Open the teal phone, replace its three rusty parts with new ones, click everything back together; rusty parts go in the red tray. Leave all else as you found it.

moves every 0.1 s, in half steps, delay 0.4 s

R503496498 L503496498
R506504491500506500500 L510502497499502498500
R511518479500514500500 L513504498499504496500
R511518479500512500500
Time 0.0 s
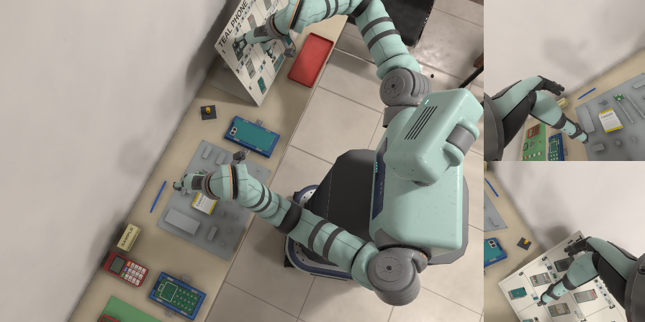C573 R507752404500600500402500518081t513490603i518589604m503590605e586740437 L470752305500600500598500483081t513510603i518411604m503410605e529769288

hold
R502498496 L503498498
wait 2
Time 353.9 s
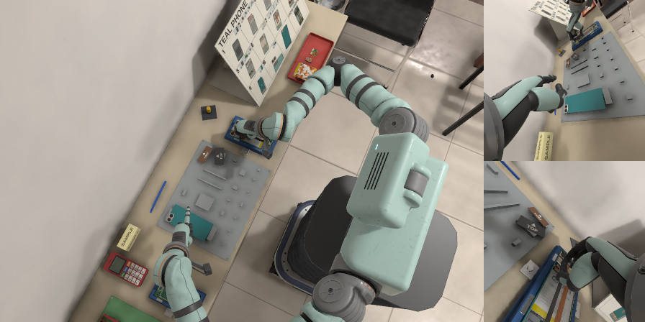C573 R498805361491600504411490544000t515535589i516544590m505537559e574778403 L459783277500600500507500400000t526432576i522383586m505466553e493747190

R492482493499490498500t500492500i499508500
R482470484498480496500t499487500i498513500
R469476475499472494500t499488501
R458486466498466492500t499492500
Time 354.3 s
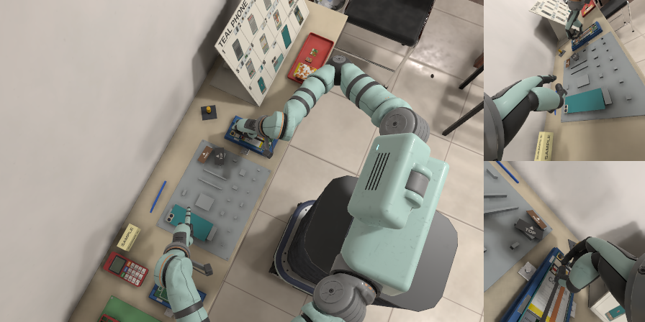C573 R499804361491600504411490544000t515531591i515548592m505537562e574777403 L459783277500600500507500400000t526432576i522383586m505466553e493747190

R450494459498464492500
R448498458498464492500
R454502462498468492500
R464510470498474496500
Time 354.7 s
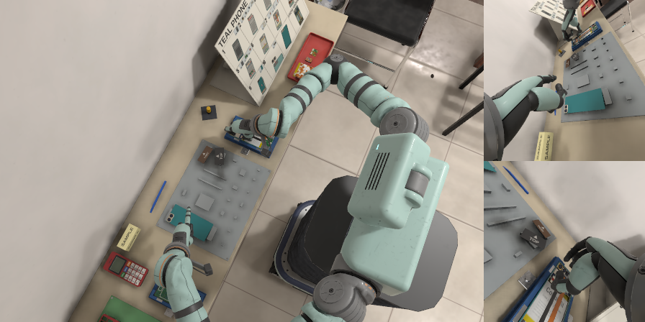C573 R494800358494600502405493531015t514520591i514559592m505537563e570774402 L459783277500600500507500400000t526432576i522383586m505466553e493747190

R478526481499486498500
R489536490
R496524495
hold
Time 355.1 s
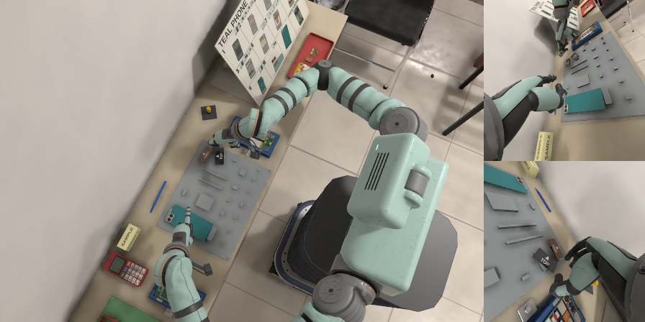C573 R483800349501600501400501505020t514516591i514562592m505537563e560773396 L459783277500600500507500400000t526432576i522383586m505466553e493747190

hold
hold
hold
R503510501498498501500
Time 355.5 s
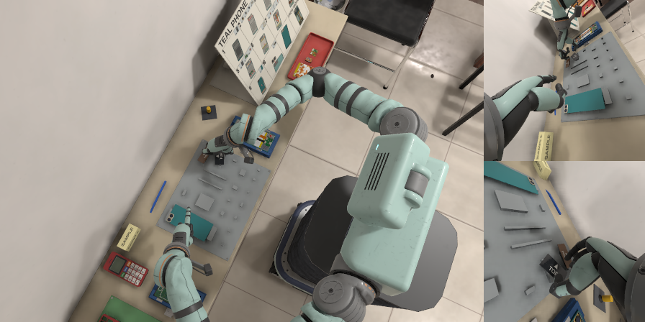C573 R479806346502600500400502499020t514516591i514562592m505537563e558776393 L459783277500600500507500400000t526432576i522383586m505466553e493747190

R502522499
R502518499
R503510501500498500500
hold
R504500500
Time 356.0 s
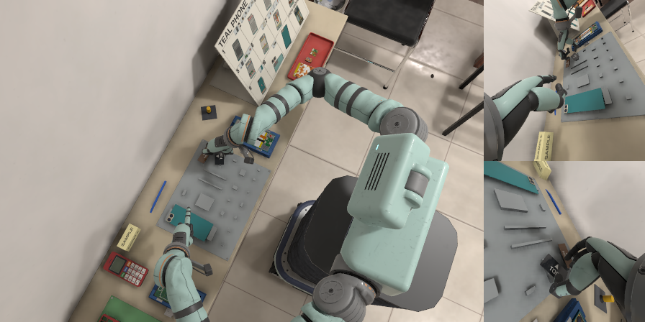C573 R479807346502600500400502498020t514516591i514562592m505537563e559777393 L459783277500600500507500400000t526432576i522383586m505466553e493747190

hold
hold
hold
Rt501504501i501494500
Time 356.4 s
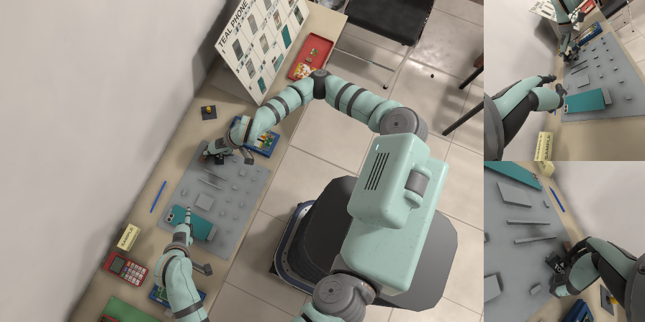C573 R479811346502600500400502497020t513517590i514562592m505537563e559779393 L459783277500600500507500400000t526432576i522383586m505466553e493747190

hold
Ri501494499
Rt501503500i501494499
R500500500t500499499i500499499
Rt500501499i500497498m500500498
Rt500503499m500500497
Ri500496499
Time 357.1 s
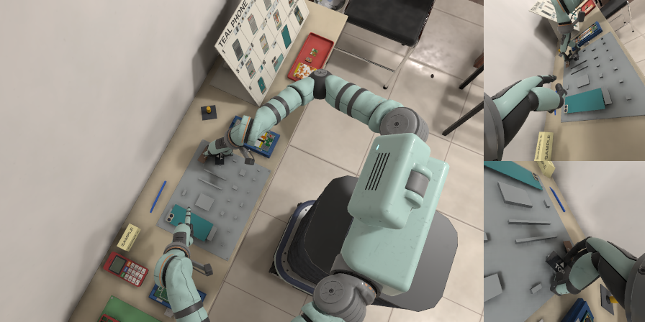C573 R479810346502600500400502497014t514520591i514556592m505537563e559779393 L459783277500600500507500400000t526432576i522383586m505466553e493747190

Rm500500497
Ri501495499m500500497
hold
R503496501m500500497
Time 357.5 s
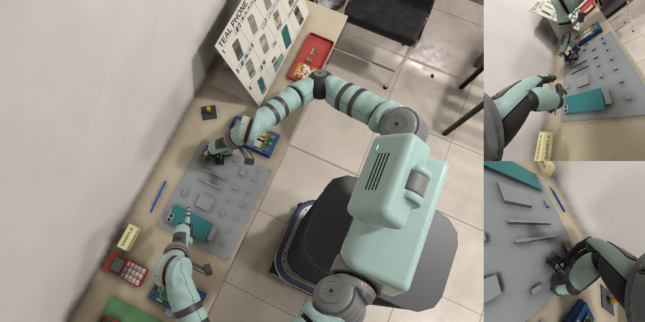C573 R479811346502600500400502497014t514519590i514556591m505537561e559779392 L459783277500600500507500400000t526432576i522383586m505466553e493747190

R503492501
R503486501
R503480501
R503474501
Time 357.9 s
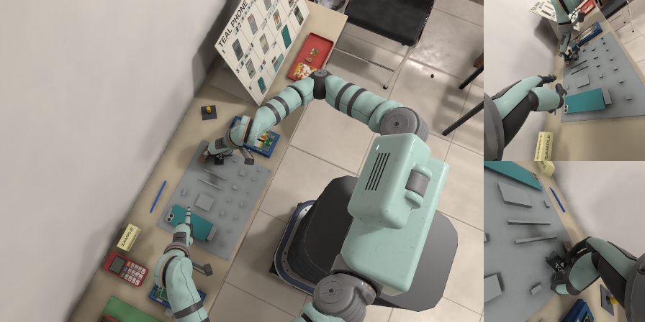C573 R479811346502600500400502497014t514520590i514556592m505537557e559779392 L459783277500600500507500400000t526432576i522383586m505466553e493747190

R503470501
R502476499
R502488499
hold
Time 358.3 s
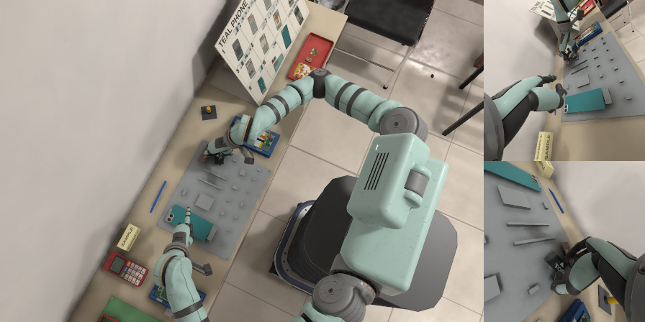C573 R479808346502600500400502497014t514520591i515556592m505537555e559778393 L459783277500600500507500400000t526432576i522383586m505466553e493747190

hold
R512486512501508502500
R524476524502518504500e516500515
R535482539501526506500
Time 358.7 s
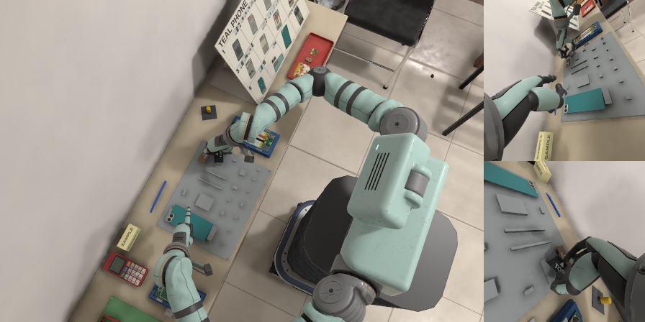C573 R479804346502600500400502497014t514520591i515556592m505537555e558775393 L459783277500600500507500400000t526432576i522383586m505466553e493747190

R545492550501532506500
R550496556503534505500
R552498560503534505500
R546500552503532505500
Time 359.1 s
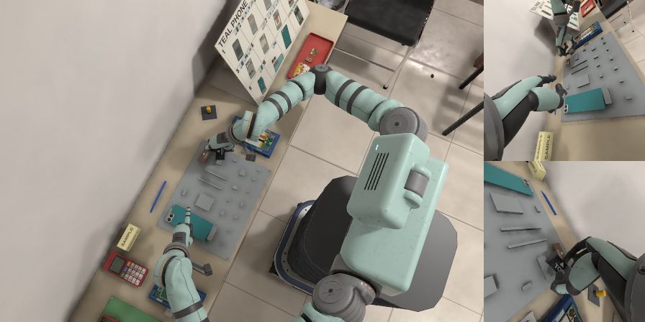C573 R481802348500600500400500504014t514520591i515556592m505537555e560775395 L459783277500600500507500400000t526432576i522383586m505466553e493747190

R537504542503528505500
R528516531502516504500
R520524519500506500500
R511516510
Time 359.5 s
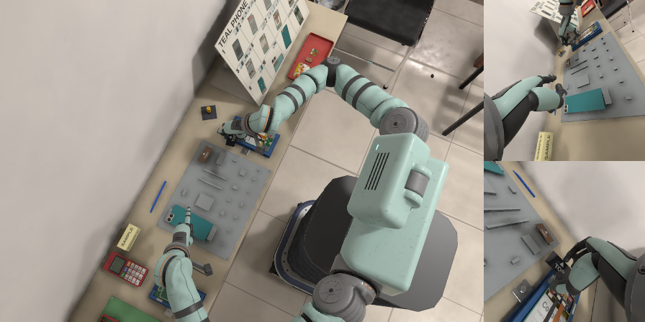C573 R491801360495600502404495528014t514520591i515556592m505537555e570775402 L459783277500600500507500400000t526432576i522383586m505466553e493747190

hold
hold
hold
R502502499498500496500
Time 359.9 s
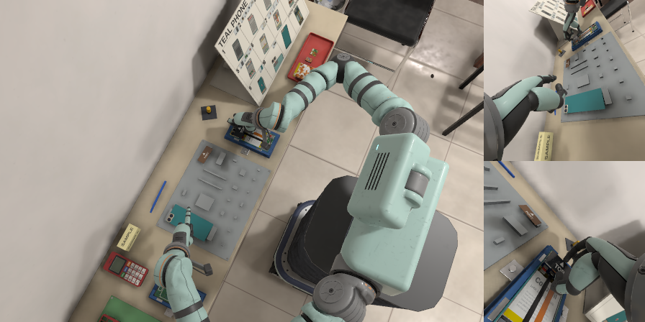C573 R497805367493600503409492541014t514520591i515556592m505537555e577777405 L459783277500600500507500400000t526432576i522383586m505466553e493747190

R499504498497500493500
R499504498
R502504499
hold
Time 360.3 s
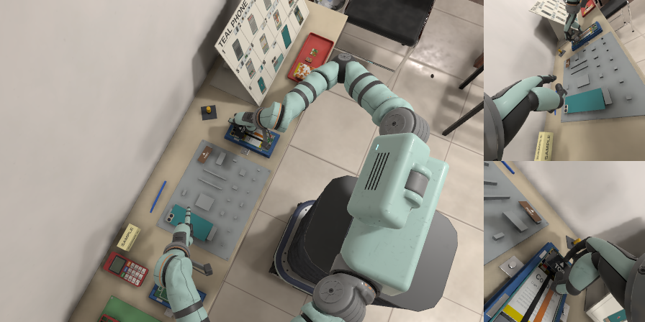C573 R498806367494600503409493541014t514520591i515556592m505537555e578777405 L459783277500600500507500400000t526432576i522383586m505466553e493747190

hold
hold
Rt500501500i500497499
Rt501500500i500499500
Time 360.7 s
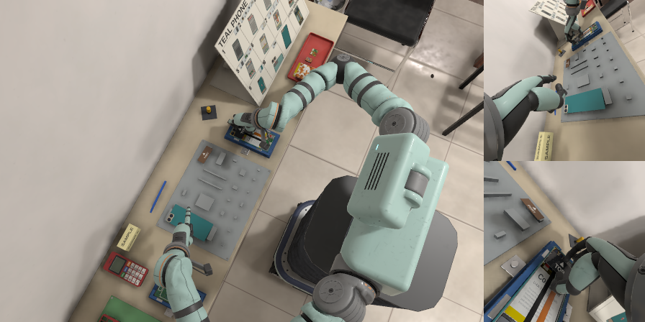C573 R497807367497600502409496541014t514520591i515556592m505537555e577777405 L459783277500600500507500400000t526432576i522383586m505466553e493747190

Rt500499500i500501500
Rt499498500i500502500
Rt499497500i500503500
Rt499495500i499507500m500500502
Rt500497500m500500504
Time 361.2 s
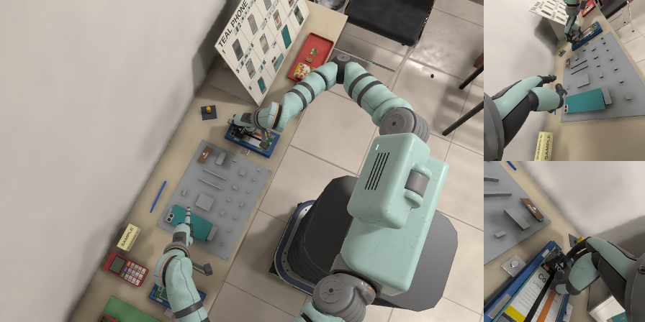C573 R497807367497600502409496541014t515520591i514556592m505537555e577777405 L459783277500600500507500400000t526432576i522383586m505466553e493747190

Ri499504499m500500505
Ri500501499m500500504
Rm500500503
hold
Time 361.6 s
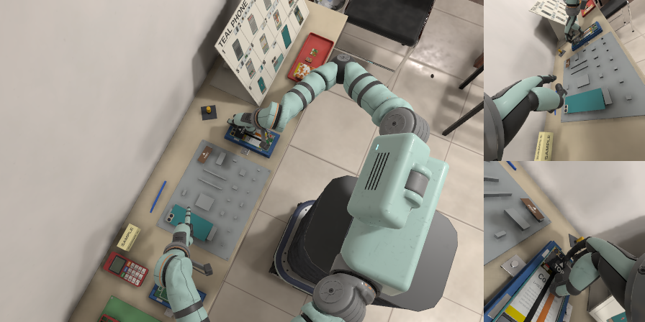C573 R497807367497600502409496541020t513516591i514561592m505537556e577777405 L459783277500600500507500400000t526432576i522383586m505466553e493747190

hold
R502492499t500506500i500495500m500500501
R502488499t501512499i501489500
R503490501i501488500
R503492501500502500500t501508500i502489500
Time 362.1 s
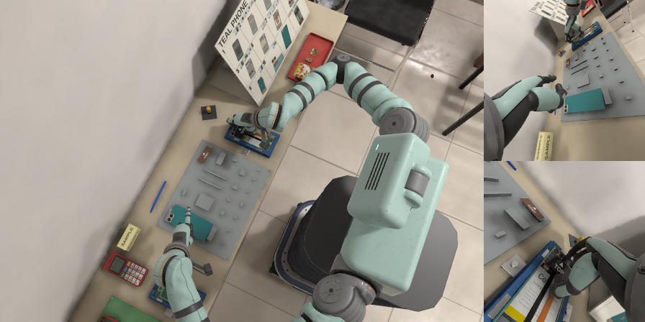C573 R497807367497600502409496541022t514515591i514563591m505536562e577777405 L459783277500600500507500400000t526432576i522383586m505466553e493747190

Rt500504500i500495500
R502494499501502502500t500504500i500497500
R502494499t499498499i500497499
R503494501500502500500t501505496i503488494m500500498
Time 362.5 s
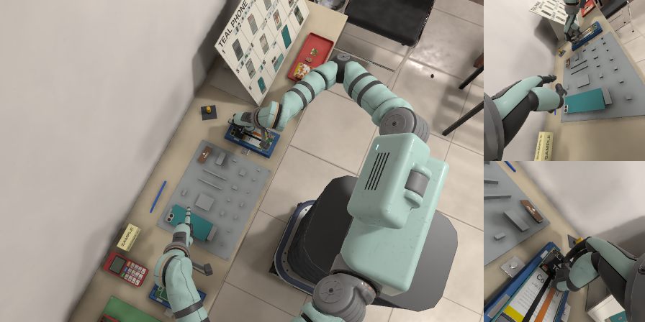C573 R497806367497600502409496541007t515525590i515553592m505536562e577777405 L459783277500600500507500400000t526432576i522383586m505466553e493747190

R503494501t501500500i500499500m499500500
R503494501500502500500t500501501m500500501
Rt500500502i499506503m500500501
hold
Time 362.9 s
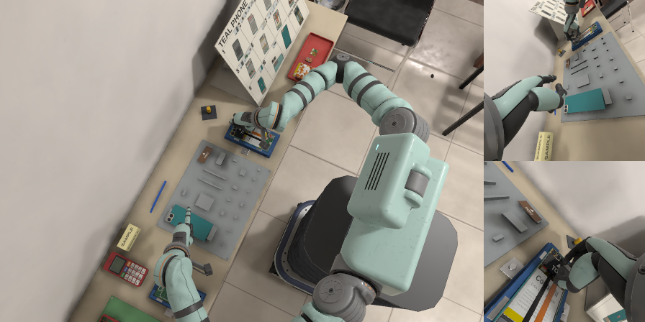C573 R497805367496600502410495543001t514528590i515547591m505536562e576777405 L459783277500600500507500400000t526432576i522383586m505466553e493747190

hold
R501504497501500506500
R500512496502500510500
R501510497
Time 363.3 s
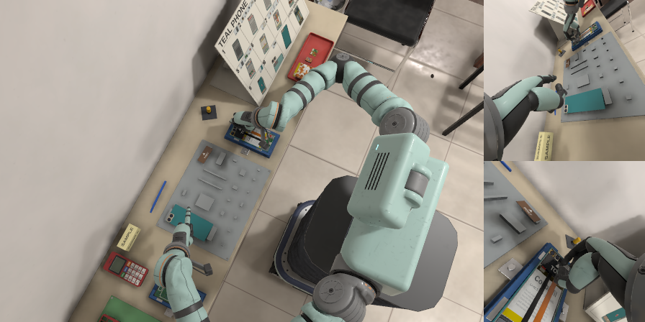C573 R497805367496600502410496544000t515530590i516547591m505536562e576776405 L459783277500600500507500400000t526432576i522383586m505466553e493747190

R504506500
R503508501
R502510499
R503514501
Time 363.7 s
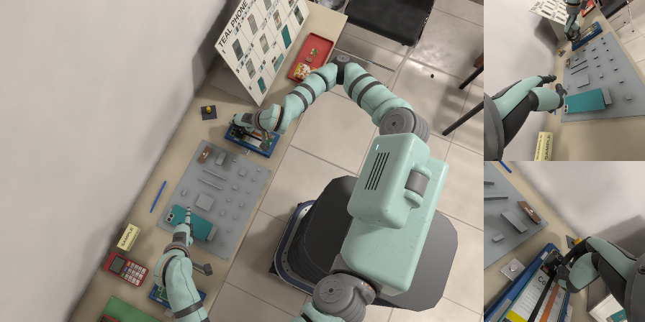C573 R497807367492600503410492544000t515530591i515548592m505536562e577778404 L459783277500600500507500400000t526432576i522383586m505466553e493747190

R501516502
R501516502t500500501i500499500
Rt501505499i501494498m500500498
R501508502t501511496i502489495m500500497
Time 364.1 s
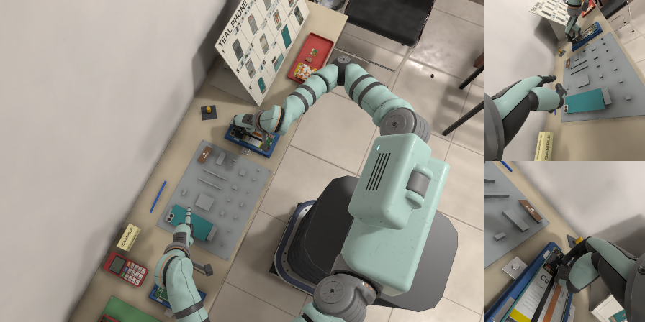C573 R497808367492600504411491544000t515531589i516548591m505536562e578779404 L459782277500600500507500400000t526432576i522383586m505466553e493747190

R501496502t502516492i503485491
R503480501t502513493m500500497
R503468501t502510495i502491495
R504474498t500495503i499504502m500500502
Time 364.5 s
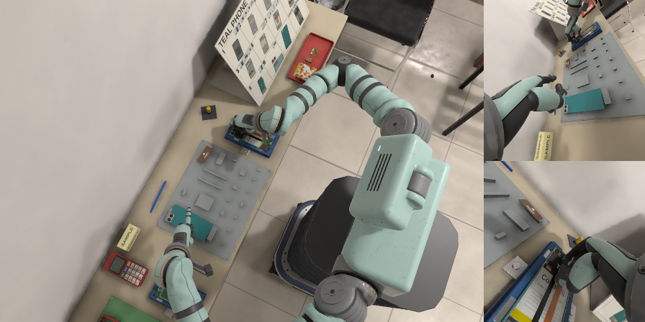C573 R497808367492600503411491544000t515533587i516546589m505536561e578779404 L459783277500600500507500400000t526432576i522383586m505466553e493747190

Rm500500502
hold
Rm500500502
hold
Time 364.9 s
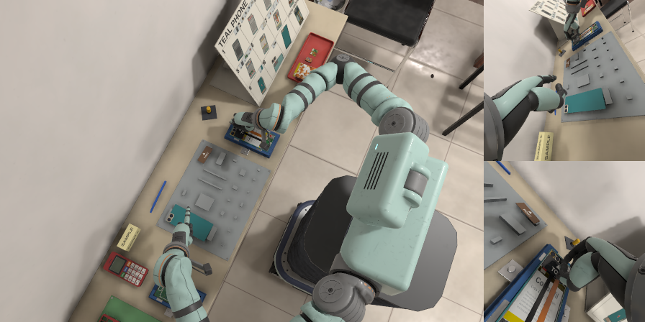C573 R497805367492600503410491544000t515536588i516544590m505536558e577778405 L459783277500600500507500400000t526432576i522383586m505466553e493747190

hold
R504506500
R507514501499500498500
R504514500
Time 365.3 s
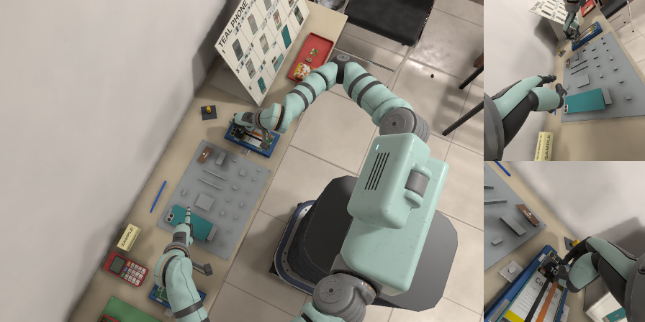C573 R497804367492600503410491544000t515531591i515548591m505536561e577777405 L459783277500600500507500400000t526432576i522383586m505466553e493747190

R503510501
R503508501
R502510499
R502514499
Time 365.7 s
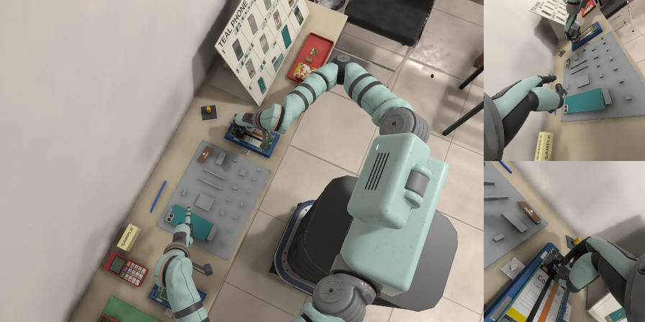C573 R498806367493600503410492544000t515531591i515548591m505536562e577778405 L459783277500600500507500400000t526432576i522383586m505466553e493747190

R503518501
R501518502
R501520502t500498503i500499502
hold
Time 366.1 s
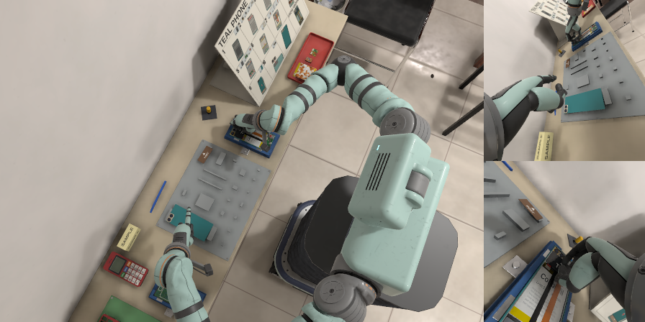C573 R498808367493600503410492544000t515532589i515548591m505536562e578779404 L459782277500600500507500400000t526432576i522383586m505466553e493747190

hold
Rt500498504
Ri499500503
hold
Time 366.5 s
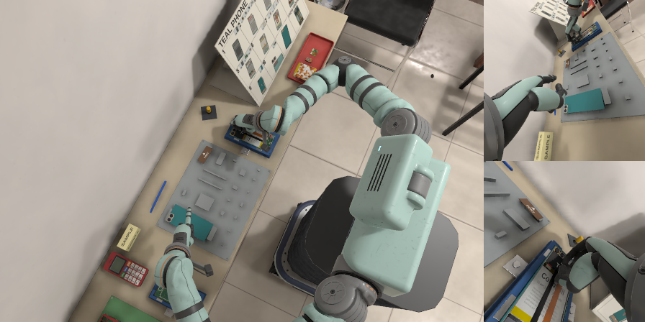C573 R498808367492600503411492544000t514532589i516548590m505536562e578779404 L459783277500600500507500400000t526432576i522383586m505466553e493747190

Rt500497504
R501518502
R503508501t500497505i499500503
R503498501i499501503
R503484501
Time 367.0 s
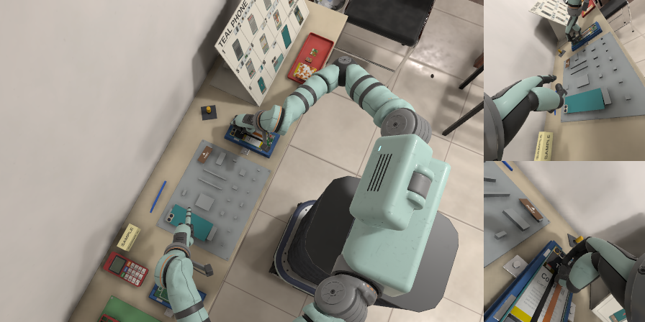C573 R498808367492600503411492544000t514531589i515548591m505536562e578779404 L459783277500600500507500400000t526432576i522383586m505466553e493747190

R503472501
R504476498t500499500i500500499
Rt500501497i500500498
Rt500502497
Ri500500499
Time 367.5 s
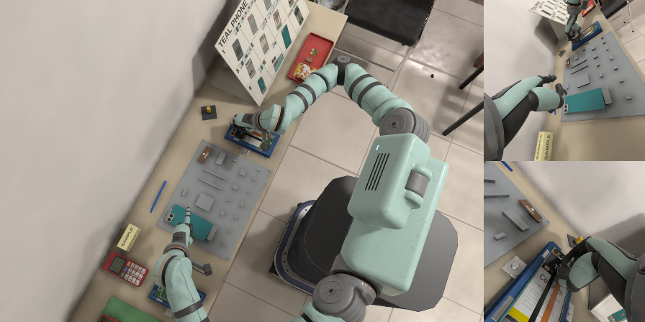C573 R497807367493600503410493544000t514530593i515548594m505536562e577779404 L459783277500600500507500400000t526432576i522383586m505466553e493747190

R500494500t500499499i500502500
R488480492499502498500t500493500i499508500
R473468479t499487500i498513500
R450474464498504496500t499487501i498512500
